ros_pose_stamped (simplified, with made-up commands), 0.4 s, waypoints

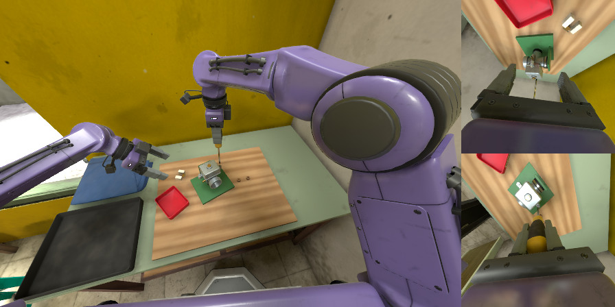R 533 13 286, -1 0 -100, 100 -7 -1, 30. L 487 213 198, 9 -64 -76, 99 15 0, 85. Base. Camera 129 -5 639, 67 -5 -74, -7 -100 0
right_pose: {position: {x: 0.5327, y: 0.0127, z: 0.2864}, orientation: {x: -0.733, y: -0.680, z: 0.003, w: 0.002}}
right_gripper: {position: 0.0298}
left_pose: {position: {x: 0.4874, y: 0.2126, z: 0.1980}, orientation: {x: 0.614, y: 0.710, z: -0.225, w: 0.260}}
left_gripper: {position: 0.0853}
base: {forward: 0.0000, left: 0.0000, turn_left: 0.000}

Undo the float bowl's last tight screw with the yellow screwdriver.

right_pose: {position: {x: 0.5329, y: 0.0127, z: 0.2710}, orientation: {x: -0.733, y: -0.680, z: 0.002, w: 0.001}}
right_gripper: {position: 0.0000}
left_pose: {position: {x: 0.4872, y: 0.2125, z: 0.1982}, orientation: {x: 0.614, y: 0.710, z: -0.225, w: 0.261}}
